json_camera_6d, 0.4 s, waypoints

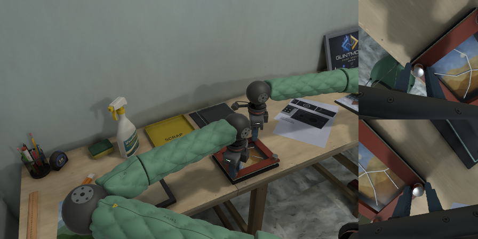R 311 66 1188, 9 80 60, 13 -60 79, 27. L 201 189 1040, 8 80 60, 53 -54 65, 28. Camera 844, -9 -80 -60
{"right": {"position": [0.311, 0.066, 1.188], "rotation": [-0.987, -0.008, 0.158, 0.131, -0.602, 0.788], "gripper": 0.027}, "left": {"position": [0.201, 0.189, 1.040], "rotation": [-0.842, -0.265, 0.470, 0.533, -0.542, 0.649], "gripper": 0.028}}

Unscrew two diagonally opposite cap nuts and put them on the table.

{"right": {"position": [0.312, 0.064, 1.187], "rotation": [-0.867, -0.230, 0.443, 0.490, -0.555, 0.672], "gripper": 0.027}, "left": {"position": [0.201, 0.189, 1.039], "rotation": [-0.581, -0.448, 0.679, 0.810, -0.405, 0.425], "gripper": 0.028}}
